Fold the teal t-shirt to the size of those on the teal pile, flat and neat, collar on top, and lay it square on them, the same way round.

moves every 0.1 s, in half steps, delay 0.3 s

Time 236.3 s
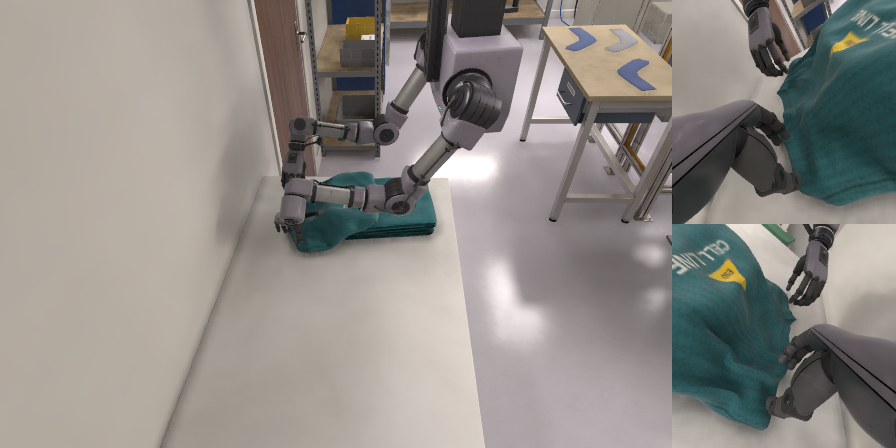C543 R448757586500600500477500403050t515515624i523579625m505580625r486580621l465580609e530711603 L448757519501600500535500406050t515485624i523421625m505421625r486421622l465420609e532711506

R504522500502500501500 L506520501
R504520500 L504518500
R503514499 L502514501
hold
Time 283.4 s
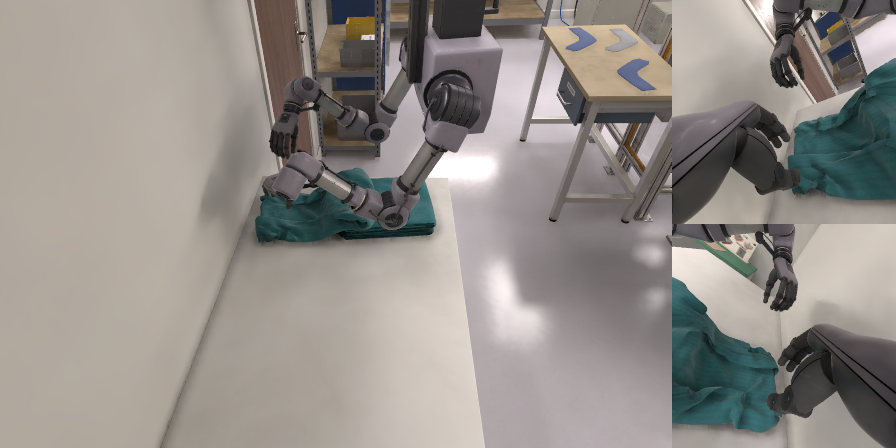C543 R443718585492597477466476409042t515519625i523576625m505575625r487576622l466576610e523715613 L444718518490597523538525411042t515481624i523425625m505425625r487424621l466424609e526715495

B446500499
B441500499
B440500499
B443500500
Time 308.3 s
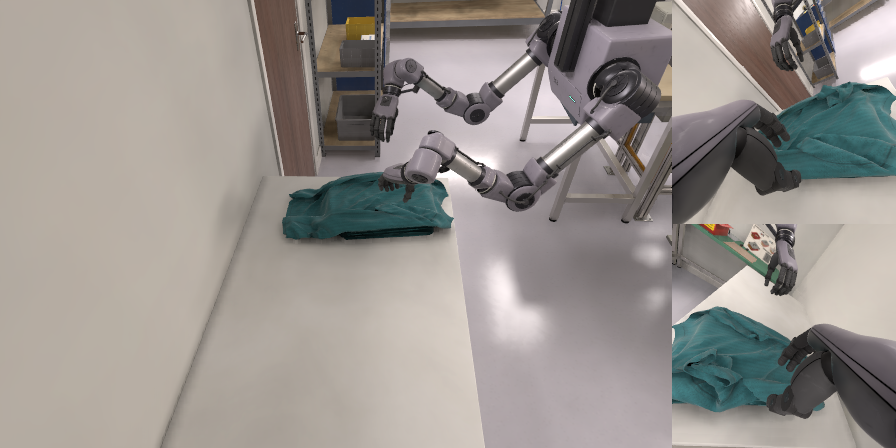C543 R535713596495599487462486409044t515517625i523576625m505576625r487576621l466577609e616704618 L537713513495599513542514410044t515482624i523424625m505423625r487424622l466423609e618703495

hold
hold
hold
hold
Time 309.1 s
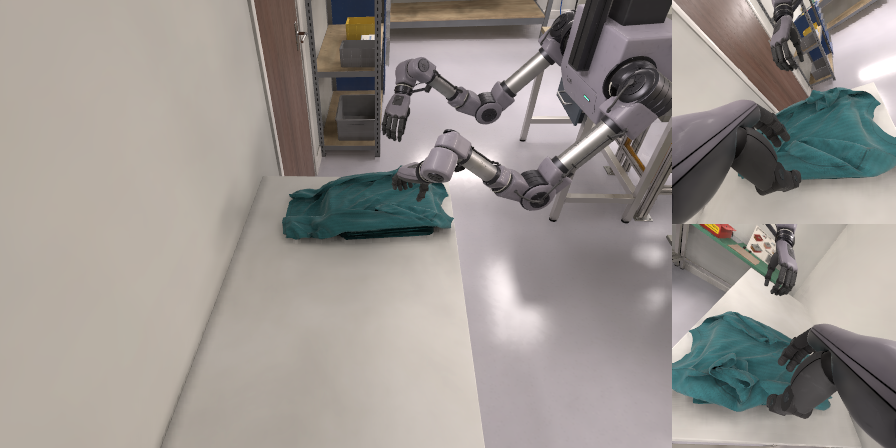C543 R543713596495599487462486409044t515517625i523576625m505576625r487576621l466577609e623704618 L544713513495599513542514410044t515482624i523424625m505423625r487424622l466423609e625703496

R510508481503490499500 L484510521
R512510477503488499500 L482512526497502501500
R514514473503486499500 L480516530496502500500
R517518468503484499500 L479522536
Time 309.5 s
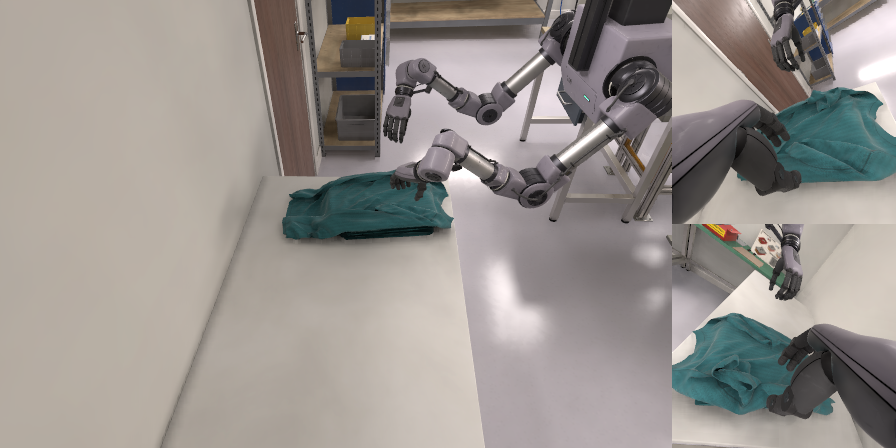C543 R544714594495599487465486407045t515517625i523577625m505577625r487577621l466578609e624704616 L543714516495599512542513410046t515483624i523423625m505422625r487423622l466422609e624702498

R519522465504482500500 L474526541496502498500
R519526465505482498500 L474532541494502499500
R517530464505482498500 L474536541494500499500
R515532467505484498500 L478540538494500499500
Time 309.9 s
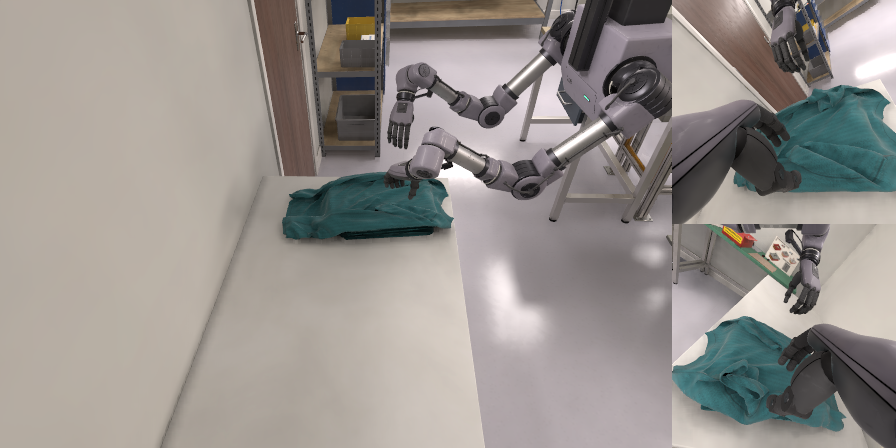C543 R547717588497599489475488404046t515516625i523577625m505577625r487577621l466578609e624704610 L538718522496599511541511409046t515483624i523423625m505422625r487423622l466422609e622700505

R517534468507486499500 L481542535494500499500
R515536472507488499500 L483542532494502499500
R510534476504490500500 L488540527
R508534481504490500500 L489538521496500500500
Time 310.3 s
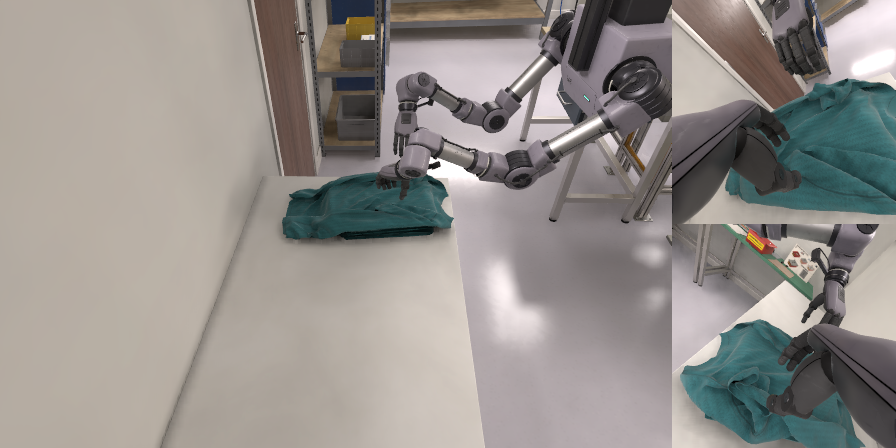C543 R551723581499600492487492401046t515516625i523577625m505577625r487577621l466578609e625704602 L533726531498600506540507409046t515483624i523423625m505422625r487423622l466422609e619696512

R506530485504492500500 L492536516496498500500
R504524488504496500500 L495532513496500498500
R503520490504498500500 L496526512496500498500
R501518494503498499500 L496520507
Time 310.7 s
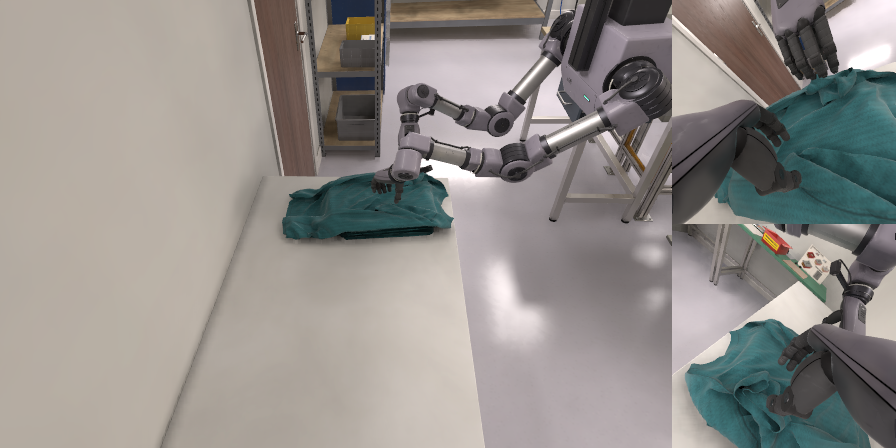C543 R553731576500600497496497400046t515516625i523577625m505577625r487577621l466578609e627705596 L530734536499600503539503408046t515483624i523423625m505422625r487423622l466422609e617693516

R501516494502498501500 L497518505
R501508498502498501500 L498510504
hold
hold
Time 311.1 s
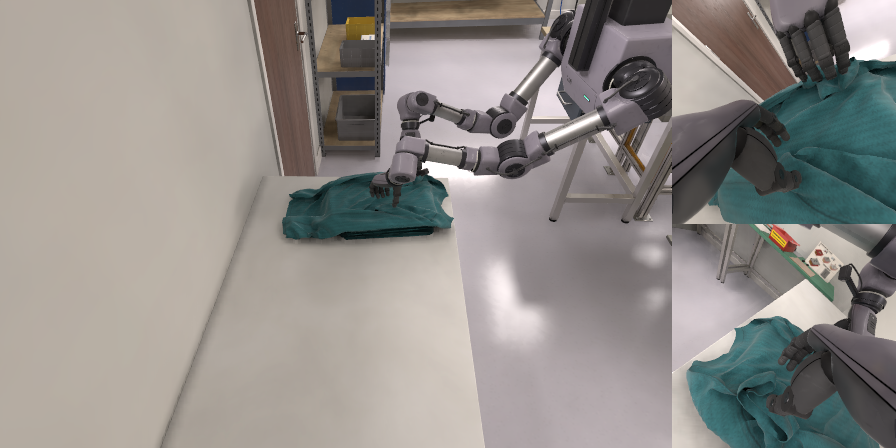C543 R554736574500600499498499400046t515516625i523577625m505577625r487577621l466578609e628705594 L529740539500600500540500408046t515483624i523423625m505422625r487423622l466422609e615691518

R500500500
Rt500502500i500499500m500498500r500499500l500498500 Lt500498500i500501500m500501500r500502500l501502500
R502502496t500504500i500498500m500499500r500498500 L504502502t500495500i500504500m500504500r500505500l501506500
R503504495t501514498i499494499m500496499 L507502504498502499500m500504500
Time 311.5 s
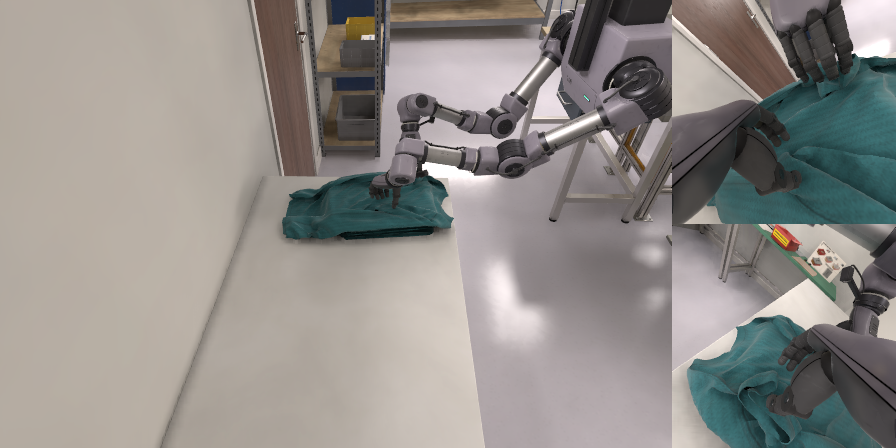C543 R554737574500600500499500400046t515516625i523577625m505577625r487577621l466578609e628705593 L529742539500600500540500408046t515483624i523423625m505422625r487423622l466422609e615691518

R504508493t500501500i500498500m500499500l500499500 L512504507498504499500t500496500i500504500m500505500r500505500l501505500
R504510493 L513506509500504500500t500497500i500504500m500504500
R506514494 L513508509500504500500t500501500i500500501m500499500
R505518496 L512512507t500489498i500505499m500502499r500504500l501503500
R501520498 L511516506t499500500i500501500m500501500r500501500l500500501
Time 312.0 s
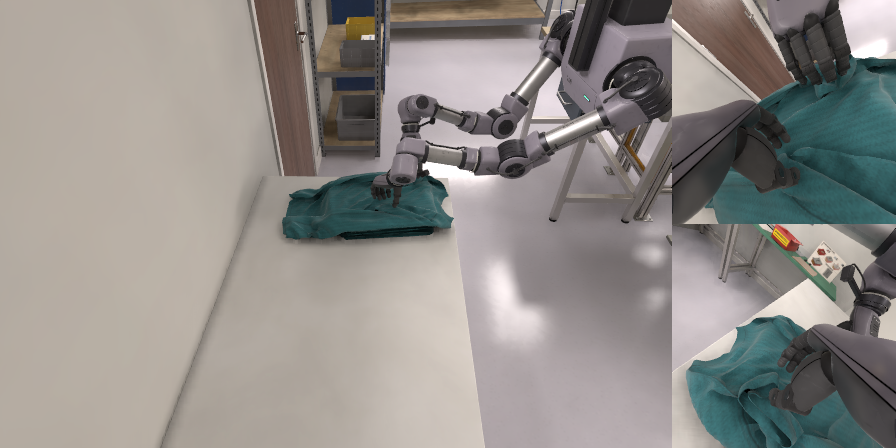C543 R555738573500600500499500400033t516525624i523573625m505574625r487575621l466576609e629705592 L530742540500600500538500408037t515479624i523427625m505427625r487428622l467428609e616692519

R501518498 L505518503t500497499i500503499m500501500r500501500l500501500
R500516500 L502516501t501486496i499509498m500504499r500503500l501503500
R500516500 L502516501t500501501i500500501m500501501r500499500l500499500
R500512500 L502514501t500498500i500501500m500501500r500502500l500501500
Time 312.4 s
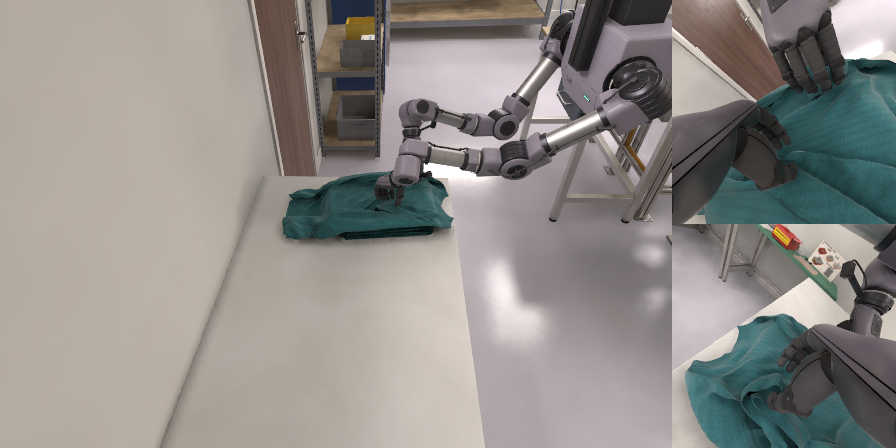C543 R555741572500600500499500400040t515519625i523574625m505575625r487575621l466575609e630706592 L533745542500600500537500407028t515473623i522431625m505429624r487432622l467431609e618694520

R502508501 L500510500t501493498i500504499m500503499r500504500l501503500
R500504500 L500506500t501491498i500505499m500504499l501505500
Lt500498500i500501500m500502500
Lt500504502r500502500l500502500
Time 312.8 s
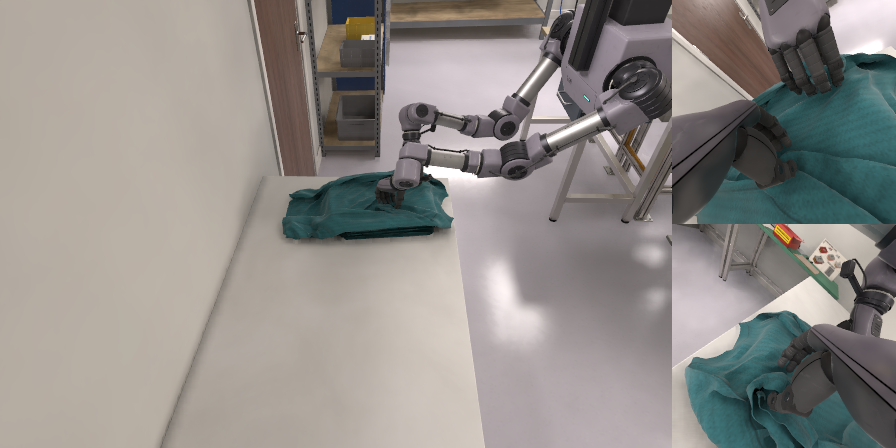C543 R556744572500600500499500400040t515519625i523574625m505575625r487575621l466575609e631706592 L533748542500600500537500407023t515470623i522433625m505431625r487432622l467431610e619694520

R500500500 Lt499505502m500500501r500502500l500502500
Li500499501r500502500
Lt500503501l500502500
Lr500502500
R500502500 L500502500m500501500
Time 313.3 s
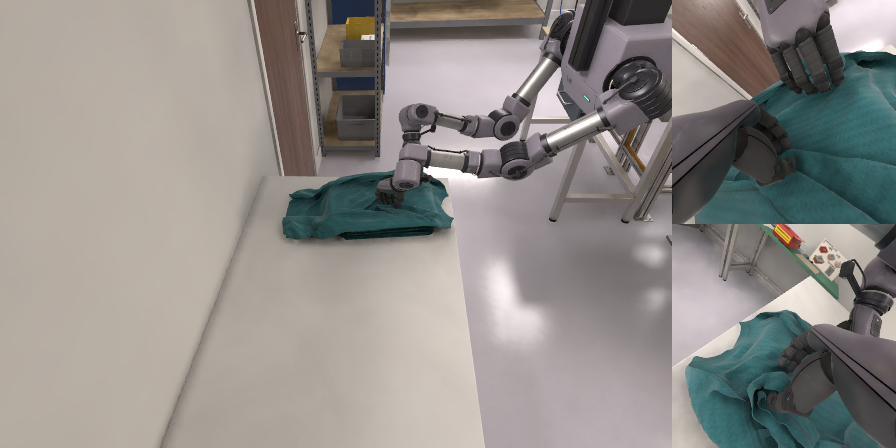C543 R555745572500600500499500400040t515519625i523574625m505575625r487575621l466575609e631706592 L533749542500600500537500407016t515466623i522437624m505434625r488438622l469437610e619695520

R500508500 L501504498l500501500
R500510500t500503500i500497500m500497500r500498500l501497500 L501506498t500497500i500502500m500502500
Rt500505500i500495500m500495500r500496500l501495500 Lt500491498i500505499m500503500
Rt500505500m500495500r500496500l501495500 Lt501487496i499508498m500504499r500501500l500501500
Rt500505499m500499500r501494500l501494500 Lt501492498i500505499r500502500l500502500
Rt501516496i499493498m500496498r501493500l501495500 Lt500499500i500501500r500502500
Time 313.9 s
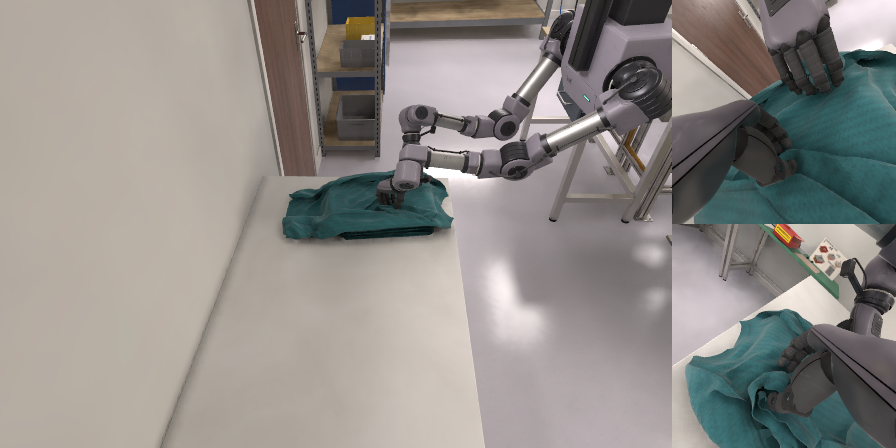C543 R555746572500600500499500400039t515520625i523573625m505574625r487575621l466575609e631706592 L533749542500600500537500407017t516467624i522436625m505435625r488440622l469439610e619695520

Rt502524493i499488497m500493498l501496500 Lt499504501r500502500l500502500
Rt503530488i499484495m500490497r500496500 Lt500497499i500503499m500502500r500502500
Rt504530485i499482494m500489497r500497500l501497500 Lt501487495i499508498m500504499l500501500
Ri499484494m500491497r500496500l501496500 Lt503476488i499513494m500507497
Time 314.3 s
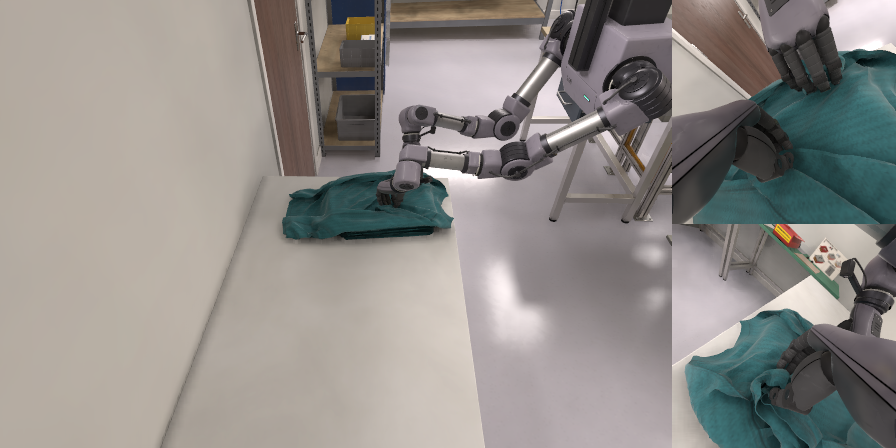C543 R555746572500600500499500400024t515529623i522567625m505569625r487567621l468567609e631706592 L533749542500600500537500407003t516458622i521442624m505439624r488442622l469441610e619695520

Rt504522487i499482493m500492498r500496500l501496500 Lt505469481i498519491m500509496r500501500l500501500
Rt504522486i498480492m500491497r500496500l501496500 Lt506470482i498520491m500509497r500501500l500502500
Rt505523486i498479492m500490497r500496500l501496500 Lt506471482r500501500
Rt505523486 Lt506471481i498521490m500510496r500502500l500502500
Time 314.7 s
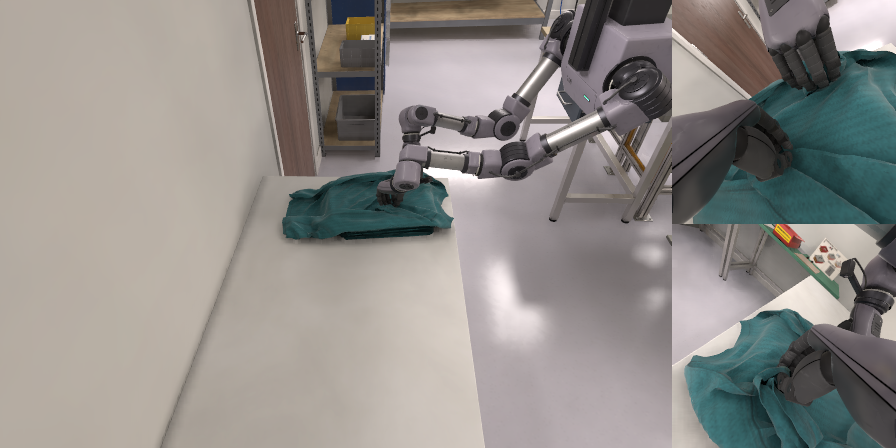C543 R555746572500600500499500400000t516548618i522560624m505561623r488562621l469563609e631706592 L533749542500600500537500407000t515455621i521443624m505442623r488444622l470442610e619695520

Rt505524486i498478491m500489496r500497500l501497500 Lt506470481i498523490r500503500l500502500
R500498500498500499500t505525485m500488496r500497500 L500498500m500510496
R500494500i498477490l500498500 L501492498502502501500m500511496
R500488500496500500500t505526484m500488495r500498500l500498500 L502486496504502502500t507469481i498523489r500501500l500502500
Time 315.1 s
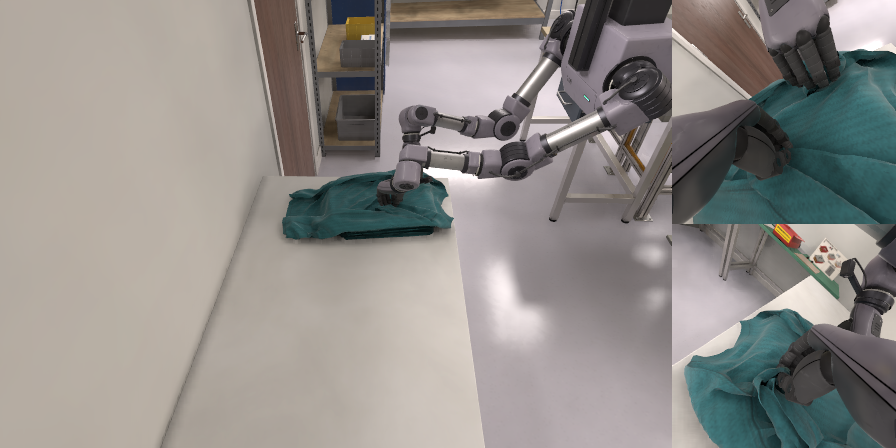C543 R555746572500600500499500400000t515548618i522560624m505560624r488558621l470558609e631706592 L533749542500600500537500407000t515453620i521443624m505443624r489445622l470444610e619695520

R499482497493500501500i498476490m500487495 L502478492505500503500t507469480m500511495r500501500
R500476496491502500500t506527483i498476489r500499500 L503472490507500504500t507468480i498524489m500512495
R498472495489502499500m500487494r500499500l500499500 L506466489507500504500r500501500l500501500
R498472495489500499500t506528483i498475489m500487494r500498500l500499500 L506468489508500502500r500501500
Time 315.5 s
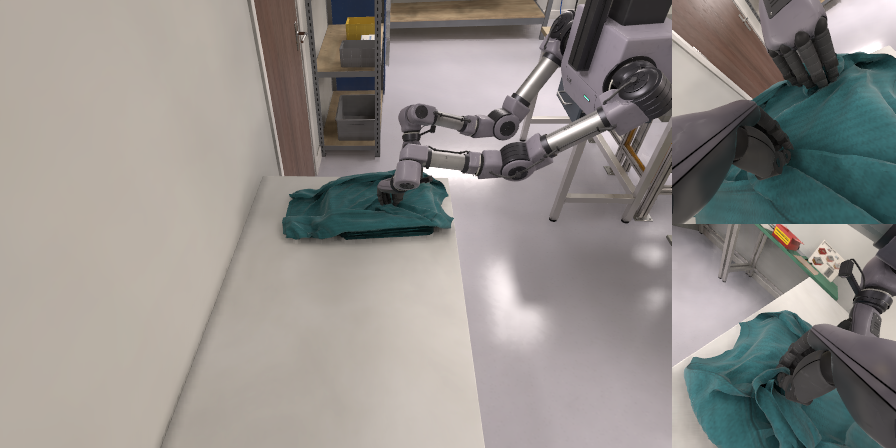C543 R555745571500600498499498400000t515548619i522559625m505559625r489555621l470556609e631706593 L534748541500600501536501407000t514453620i521443625m505443624r489447622l470446610e619695519

R499474497489500499500l500499500 L505470491508500502500i498525488m500513494r500502500l500501500
R499478497491500500500m500486494l500499500 L503474490
R499484497493500501500t506529482i498474488r500499500l500499500 L504480493504500502500t507467479
R499490497 L502488496
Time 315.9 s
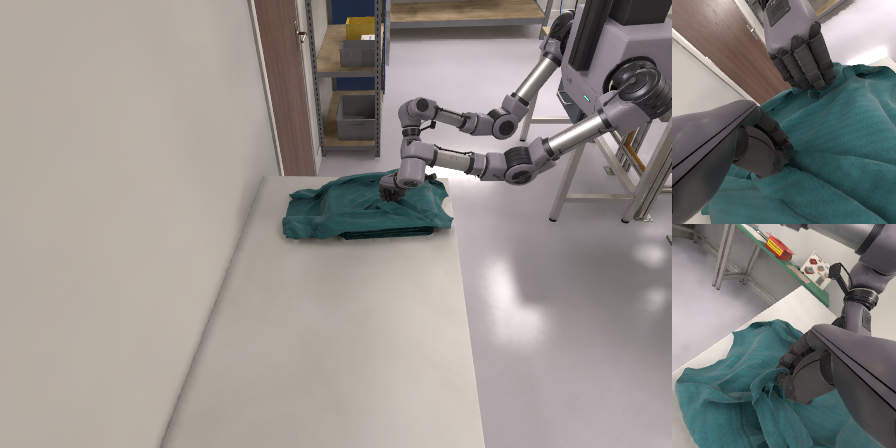C543 R555739570500600491499491400000t515548619i522559625m505559625r489553621l470554609e630706595 L535741540497600506536507407000t514453621i521443626m505443625r489448622l471447610e621698517

Rr500499500l500499500
Rm500485493
Rr500499500 L500500500
hold
